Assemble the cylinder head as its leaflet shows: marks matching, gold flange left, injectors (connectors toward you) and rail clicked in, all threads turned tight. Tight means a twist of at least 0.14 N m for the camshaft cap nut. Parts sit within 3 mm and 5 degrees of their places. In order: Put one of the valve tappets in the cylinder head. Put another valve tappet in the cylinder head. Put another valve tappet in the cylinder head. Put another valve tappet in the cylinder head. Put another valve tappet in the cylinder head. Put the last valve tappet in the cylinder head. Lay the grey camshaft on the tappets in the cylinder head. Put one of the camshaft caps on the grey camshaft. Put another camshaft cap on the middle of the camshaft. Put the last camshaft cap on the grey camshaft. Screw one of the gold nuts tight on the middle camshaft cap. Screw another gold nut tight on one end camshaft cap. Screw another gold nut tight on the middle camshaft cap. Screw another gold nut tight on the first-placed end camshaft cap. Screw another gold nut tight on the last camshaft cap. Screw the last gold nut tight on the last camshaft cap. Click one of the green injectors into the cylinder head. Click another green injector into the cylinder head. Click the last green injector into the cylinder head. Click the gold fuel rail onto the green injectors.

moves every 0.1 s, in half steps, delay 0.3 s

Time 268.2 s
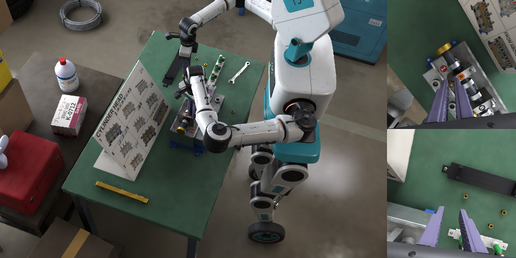C556 R508905601501600500522500598032e566835649 L515890523500600500456500590012e533817450

L501500498500616500500
L501500498500614500500
L501500498500614500500e499502502
L501500498499616502500
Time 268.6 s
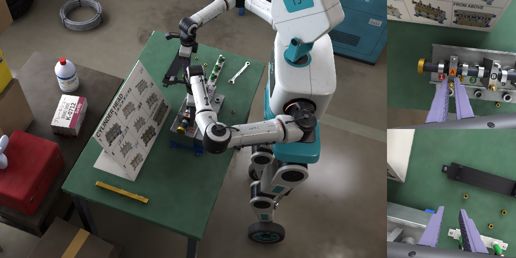C556 R508905601501600500522500598032e566835649 L515890524500600500541500591012e532818451

L501502498499616502500
L501500498500616500500
L501502498500616500500e500502500
L501502498500616500500
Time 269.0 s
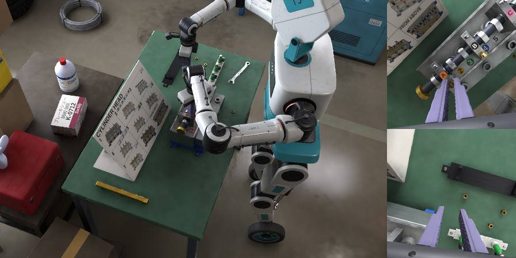C556 R508905601501600500522500598032e566835649 L515890524500600500593500538012e532820450

L501502498500616500500
L501502498500614500500
L501502498500614500500e500500500
L500502500500616500500
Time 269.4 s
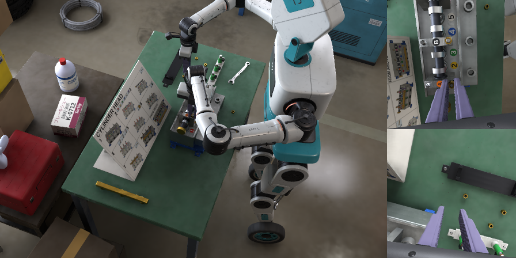C556 R508905601501600500522500598032e566835649 L515890524500600500583500444012e532821450

L500502500500616500500
L500502500500616500500
L500502500500616500500e500500500
L500502500500616500500
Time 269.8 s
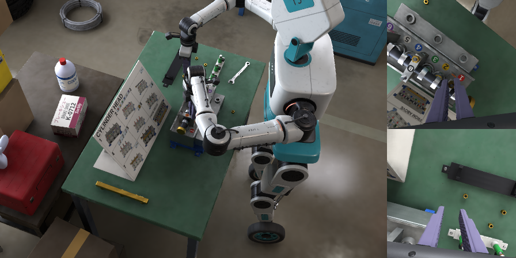C556 R508905601501600500522500598032e566835649 L515890524500600500521500402012e532822450

L500502500500608500500
L500502500500566500500
L500500500500524500500
hold
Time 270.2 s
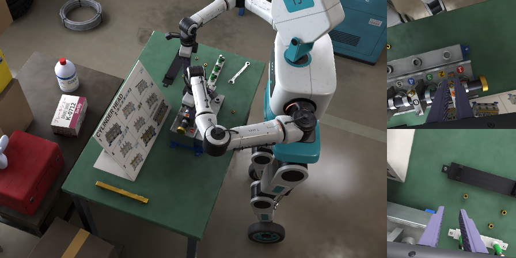C556 R508905601501600500522500598032e566835649 L515890523500600500432500427012e532823450

hold
L500500500500498500510
L500500500500498500509
hold
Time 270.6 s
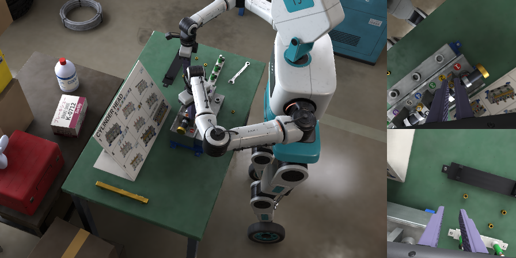C556 R508905601501600500522500598032e566835649 L515890523500600500425500434012e532823450

hold
L500500500500492500500
L500500500500452500500e501494498
L500500500500410500500
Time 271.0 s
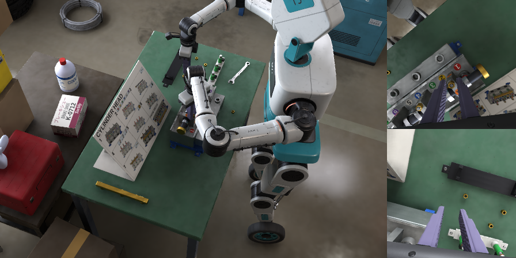C556 R508905601501600500522500598032e566835649 L515890523500600500426500433021e532823450

L500500500500390500500
L498500499500384500500e501496498
L498500499499384502500
L500500500499384502500
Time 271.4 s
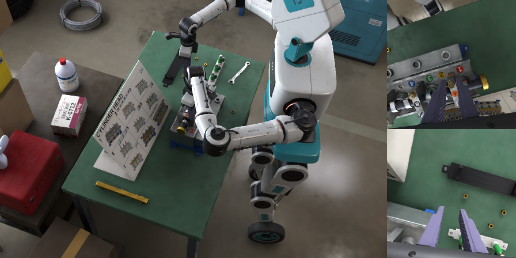C556 R508905601501600500522500598032e566835649 L516890523500600500472500404021e532823450

L502500501500384500500e500494500
L500500500500384500500
L498500499500384500500
L500502500500386500500e500492504
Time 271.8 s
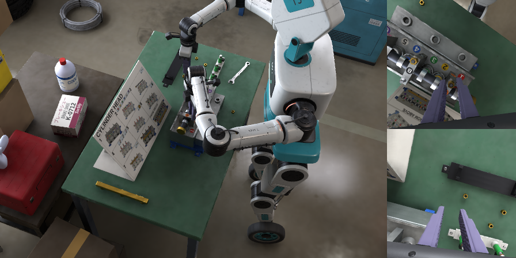C556 R508905601501600500522500598032e566835649 L516890523499600500556500417021e532821450

L500500500500386500500
L499498502500384500500
L500498500500384500500
L502502501501384498500e500494500
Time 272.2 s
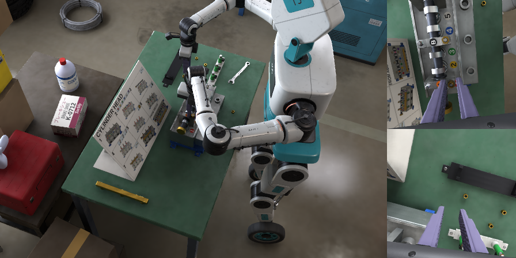C556 R508905601501600500522500598032e566836649 L515891523499600500599501489021e532820450

L500500500500384500500
L500500500500384500500
L500500500500386500500e501494498
L500500500500386500500
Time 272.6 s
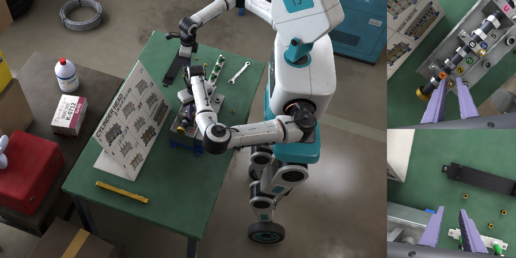C556 R508905601501600500522500598032e566835649 L515890523500600499572501570021e532819451

L500500500500384500500
L502502501500384500500e501494496
L500500500500384500500
L500498500500384500500
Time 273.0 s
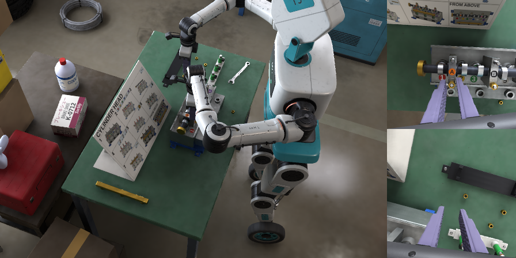C556 R508905601501600500522500598032e566835649 L515890523500600499493501600021e532818451

L500500500502386501500e503488499
L500500500502394501479
L500500500500432500500
L500498500
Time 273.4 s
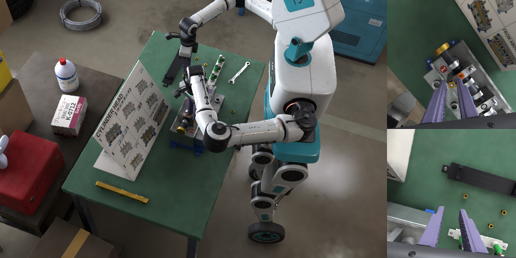C556 R508905601501600500521500598032e566835649 L515891523500600500414500550021e533816451

hold
L500500500500500500500
hold
L500500500500508500500
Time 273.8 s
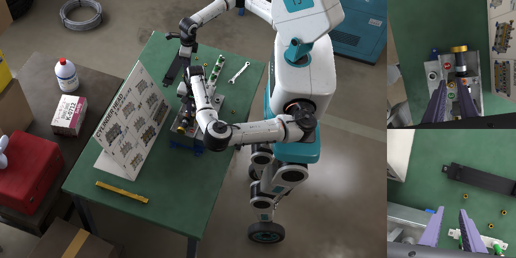C556 R508905601501600500522500598032e566835649 L515890523500600500405500532012e533816451

L500500500500548500500
L500500500500592500500
L500500500500612500500e499504502
L500500500500616500500
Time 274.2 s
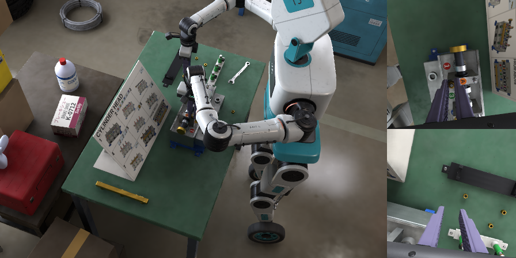C556 R508905601501600500522500598032e566835649 L515890523500600500411500546012e533816451

L500500500500616500500
L500500500500614500500e499508497
L501500498500614500500
L501500498500616500500
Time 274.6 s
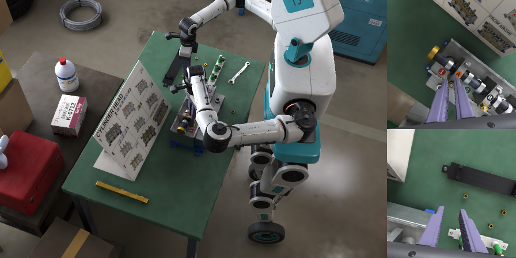C556 R508905601501600500522500598032e566835649 L515890523500600500477500597012e532818451

L501500498500616500500e500504500
L501500498498616499500
L501500498498616499500
L501500498500616500500e500500500
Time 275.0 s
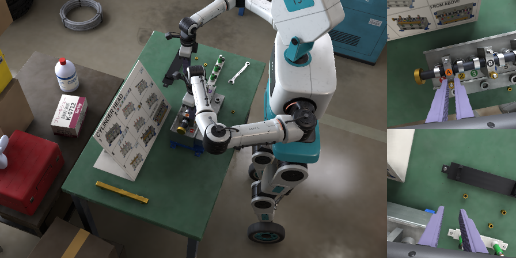C556 R508905601501600500522500598032e566835649 L515890524500600500568500573012e532819450

L501500498500616500500
L501500498500614500500
L501500498500614500500
L500500500500616500500e500500500
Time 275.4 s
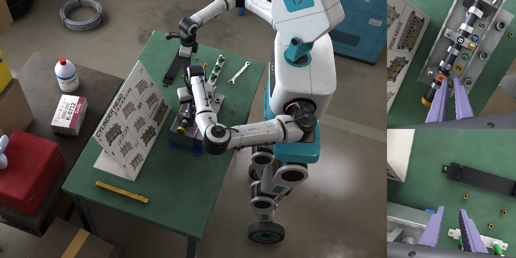C556 R508905601501600500522500598032e566835649 L515890524500600500600500495012e532820450

L500500500500616500500
L500500500499616502500
L500500500500616500500
L500500500500616500500e501498498
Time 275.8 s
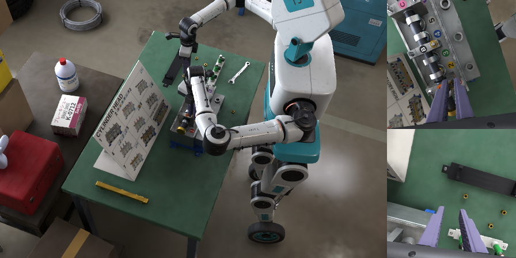C556 R508905601501600500522500598032e566835649 L515890524500600500569500427012e532821450

L500500500500614500500
L500500500500614500500
L500500500500616500500
L500500500500608500500e500502500
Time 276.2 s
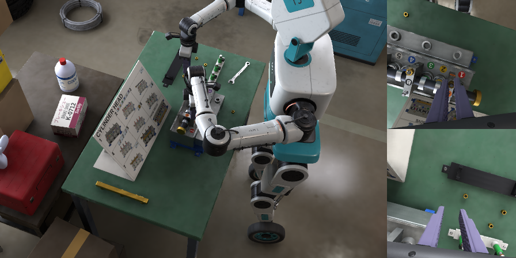C556 R508905601501600500522500598032e566835649 L515891523500600500489500401012e532822450

L500500500500568500500
hold
hold
hold
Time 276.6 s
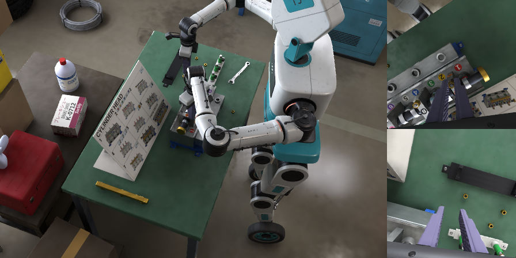C556 R508905601501600500522500598032e566835649 L515891523500600500425500434012e532823450

L500500500500500500510
L500500500500500500509
hold
hold
L500500500500474500500
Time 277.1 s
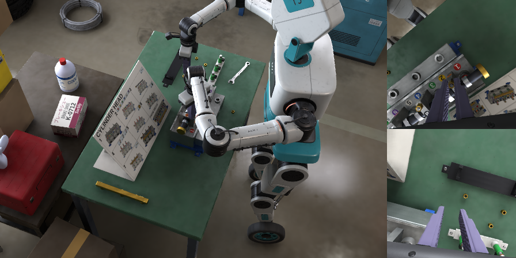C556 R508905601501600500522500598032e566835649 L515891523500600500425500434022e532823450

L500500500500428500500
L500500500500396500500e501494498
L500500500500386500500
L500500500500384500500
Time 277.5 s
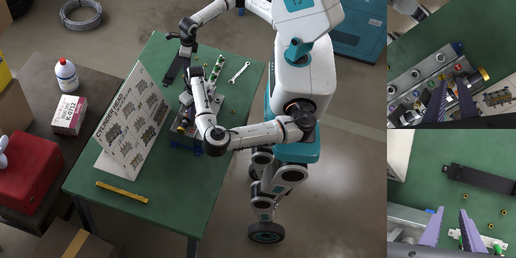C556 R508905601501600500522500598032e566835649 L515891523500600500444500417021e532823450

L500500500500384500500e501496498
L500500500500384500500
L500500500500384500500
L500500500500384500500e500494500
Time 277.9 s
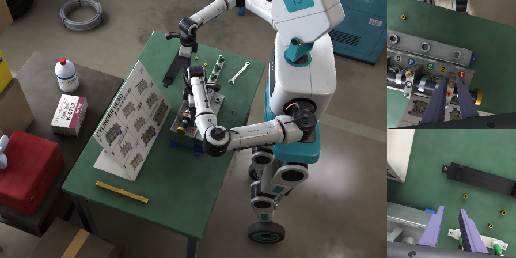C556 R508905601501600500522500598032e566835649 L515891523500600500526500404021e532822450

L498500499500386500500
L500500500500386500500e500488506
L500502500498384499500
L500500500498384499500
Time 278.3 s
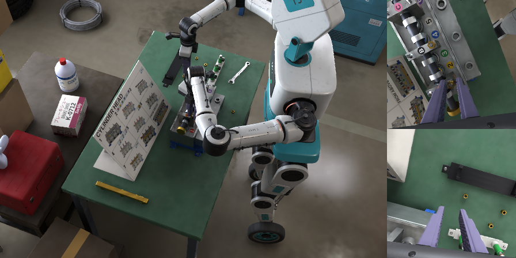C556 R508905601501600500522500598032e566834649 L515890523499600500591501458021e532821450

L500498500500384500500
L501500498500384500500e501494498
L501500498500384500500
L500500500500386500500
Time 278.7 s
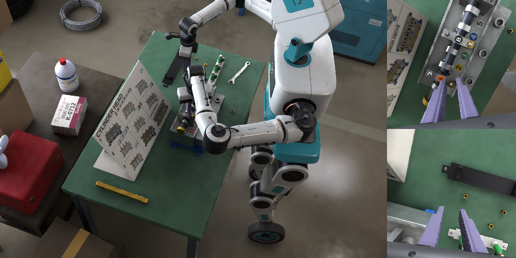C556 R508905601501600500522500598032e566835649 L515891523500600499590501543021e532820451

L502500501500386500500e501496498
L500500500500384500500
L499500502500384500500e501494498
L500502500500384500500
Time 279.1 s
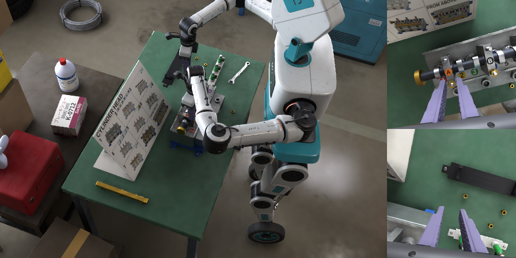C556 R508905601501600500522500598032e566835649 L515891523500600499515501599021e532819451

L500500500500384500500e502488501
L502500501502386501500
L500498500502386501500
L500500500500410500479
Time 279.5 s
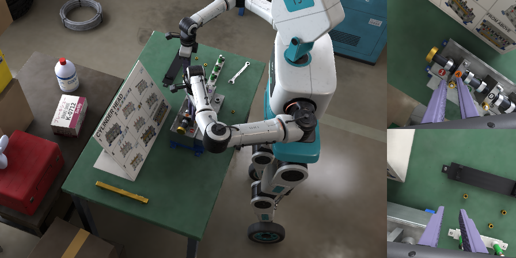C556 R508905601501600500521500598032e566835649 L515891523500600500434501575021e532817451

L500500500500456500500
hold
hold
hold
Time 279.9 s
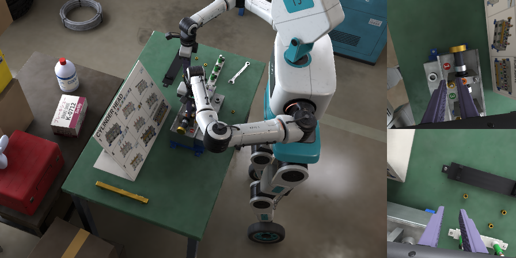C556 R508905601501600500522500598032e566835649 L515891523500600500405500532013e533817450

hold
L500500500500526500500
L500500500500572500500e499500502
L500500500500604500500
L500500500500614500500
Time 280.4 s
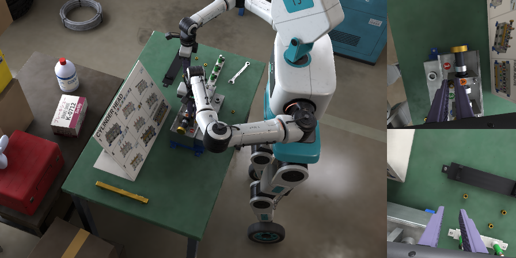C556 R508905601501600500522500598032e566835649 L515891523500600500406500534012e533817450

L500500500500616500500e499502504
L500500500500616500500
L501500498500616500500
L501500498500614500500
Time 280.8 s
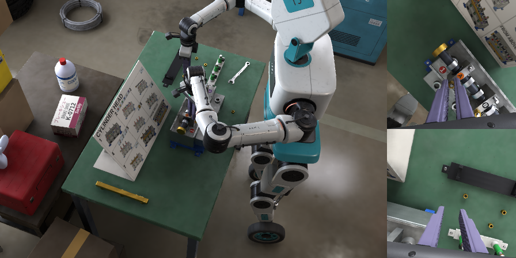C556 R508905601501600500522500598032e566835649 L515891523500600500466500594012e532818451

L501500498500614500500e499502502
L501500498500616500500
L501500498499616502500
L501500498499616502500
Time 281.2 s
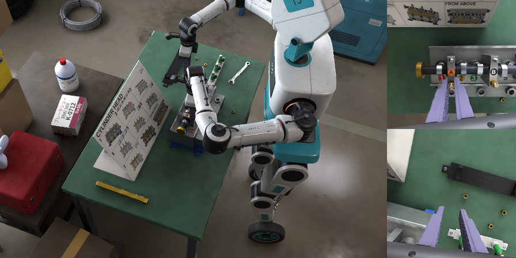C556 R508905601501600500522500598032e566835649 L515891524500600500550500587012e532819450

L501500498500616500500e500502500
L501500498500616500500
L501500498499614502500
L501500498499614502500e500500500
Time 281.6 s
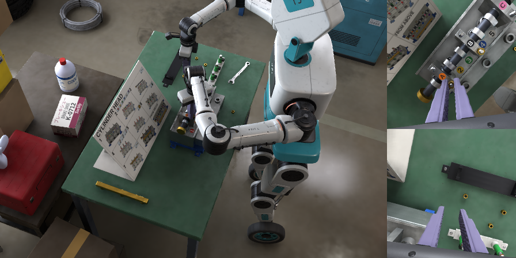C556 R508905601501600500522500598032e566835649 L515891524500600500599500517012e532821450

L500500500500616500500
L500500500500616500500
L500500500500616500500
L500500500500616500500e501498498
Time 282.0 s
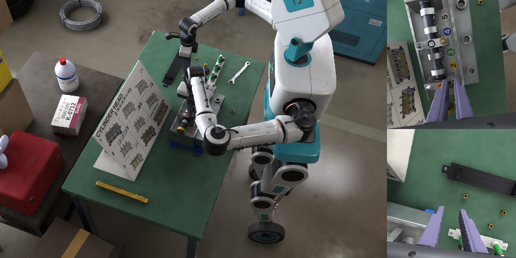C556 R508905601501600500522500598032e566835649 L515891524500600500583500444012e532821450

L500500500500616500500
L500500500500614500500
L500500500500614500500
L500500500502616501500e500502500
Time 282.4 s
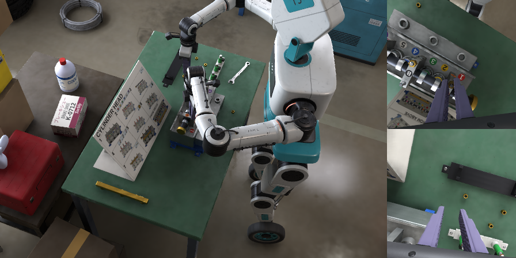C556 R508905601501600500522500598032e566835649 L515891524500600500510500401012e532822450

L500500500502590501500
L500500500500544500500
hold
hold
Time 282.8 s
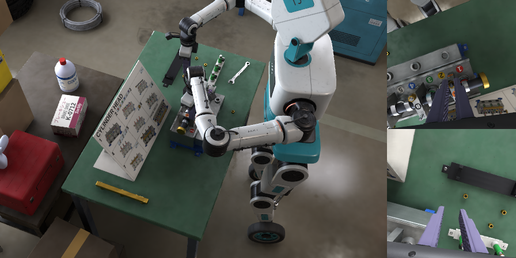C556 R508905601501600500522500598032e566835649 L515891523500600500432500426012e532823450

L500500500500500500510
L500500500500500500509
hold
hold
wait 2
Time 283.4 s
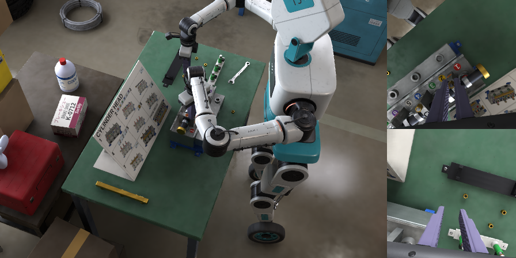C556 R508905601501600500522500598032e566835649 L515891523500600500425500434012e532823450

L500500500500492500500
L500500500500450500500
L500500500500408500500e501494498
L500500500500390500500
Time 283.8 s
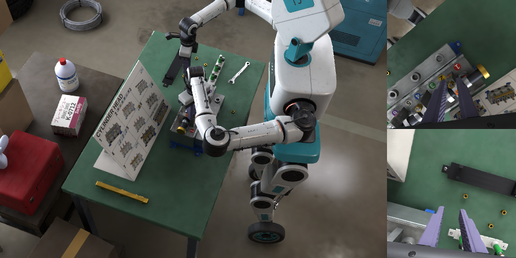C556 R508905601501600500522500598032e566835649 L515891523500600500426500433021e532823450

L500500500500386500500
L500500500500384500500e501496498
L500500500500384500500
L500500500500384500500
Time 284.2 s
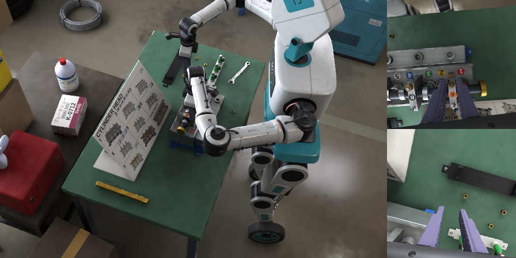C556 R508905601501600500522500598032e566835649 L515891524500600500494500400021e532823450

L500500500500384500500e500494500
L498500499500384500500
L500500500500384500500
L500500500498384499500e500490506
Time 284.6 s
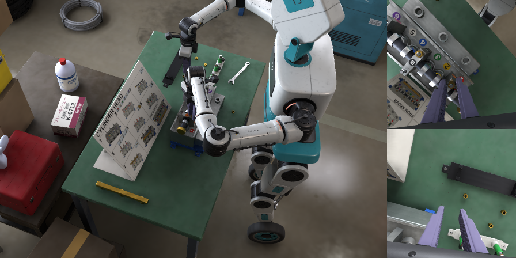C556 R508905601501600500522500598032e566835649 L515891523500600500573500431021e532822450

L500498500498386499500
L500498500500386500500
L500500500500384500500
L501502498500384500500e501494498
